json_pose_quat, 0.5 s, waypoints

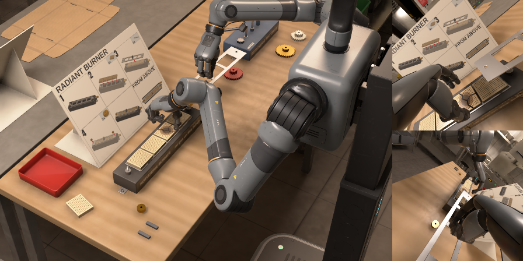R 510 -177 949, 0 0 -100, 5 100 0, 6, tips 18 35 123, 24 58 125, 6 57 124, -14 43 56. L 528 85 920, 1 -1 -100, -100 6 -1, 62, tips 17 -7 123, 27 -86 125, 6 -86 125, -13 -40 67. Camera -265 1338 2277, 35 -64 -69, -88 -48 0
{"right": {"position": [0.510, -0.177, 0.949], "rotation": [0.002, 0.026, 1.000, 0.002], "gripper": 0.006, "thumb": [0.018, 0.035, 0.123], "index": [0.024, 0.058, 0.125], "middle": [0.006, 0.057, 0.124], "ring": [-0.014, 0.043, 0.056]}, "left": {"position": [0.528, 0.085, 0.920], "rotation": [0.001, -0.684, 0.729, -0.005], "gripper": 0.062, "thumb": [0.017, -0.007, 0.123], "index": [0.027, -0.086, 0.125], "middle": [0.006, -0.086, 0.125], "ring": [-0.013, -0.040, 0.067]}}

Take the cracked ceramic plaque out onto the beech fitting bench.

{"right": {"position": [0.510, -0.177, 0.950], "rotation": [0.002, 0.026, 1.000, 0.001], "gripper": 0.000, "thumb": [0.021, 0.064, 0.110], "index": [0.023, 0.042, 0.118], "middle": [0.006, 0.041, 0.115]}, "left": {"position": [0.530, 0.086, 0.886], "gripper": 0.063, "thumb": [0.017, -0.007, 0.124], "index": [0.028, -0.086, 0.125], "middle": [0.006, -0.087, 0.125]}}
